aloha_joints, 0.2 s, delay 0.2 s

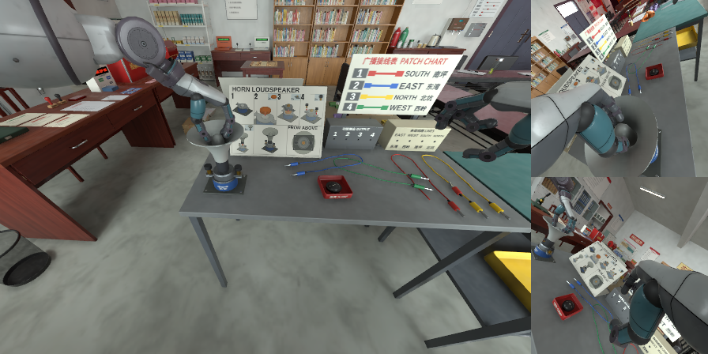R joints 151 91 -102 123 98 -38 -7, 661 -357 1076, 41 19 -89, 69 57 44, 38, tips 22 18 144, 22 98 145, 9 54 93. L joints 163 59 -125 109 112 -48 -6, 718 230 1015, -2 0 -100, -67 74 1, 35, tips 21 -30 153, 30 -85 154, 6 -85 154. Torso joints 316. Base. Camera 251 12 1274, 74 11 -66, 14 -99 0
[2.846, 1.030, -2.175, 1.905, 1.960, -0.834, -0.112, 0.29, 0.021, -0.030, 0.153, 0.030, -0.085, 0.154, 0.006, -0.085, 0.154, 2.634, 1.581, -1.786, 2.149, 1.713, -0.671, -0.129, 0.32, 0.022, 0.018, 0.144, 0.022, 0.098, 0.145, 0.009, 0.054, 0.093, 0.316, 0.000, 0.000, 0.000]

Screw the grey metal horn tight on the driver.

[2.785, 1.047, -2.054, 2.045, 1.435, -0.994, 0.761, 0.29, 0.021, -0.030, 0.153, 0.030, -0.085, 0.154, 0.006, -0.085, 0.154, 2.634, 1.580, -1.785, 2.149, 1.713, -0.672, -0.129, 0.32, 0.022, 0.019, 0.144, 0.022, 0.098, 0.145, 0.009, 0.054, 0.093, 0.316, 0.000, 0.000, 0.000]
